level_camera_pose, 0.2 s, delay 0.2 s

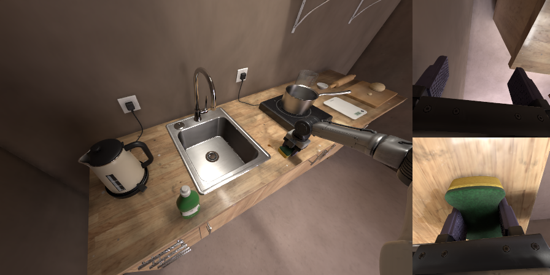R 441 594 453, 0 100 1, 50 1 -87, 47. L -561 393 -10, 0 100 0, 88 0 47, 94. Base. Camera 1524, 0 74 67, 100 0 0
R610648363500600501550501413047 L360598247500600500588500547094 B500500500

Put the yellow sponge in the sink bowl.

R601650363500600500550500413045
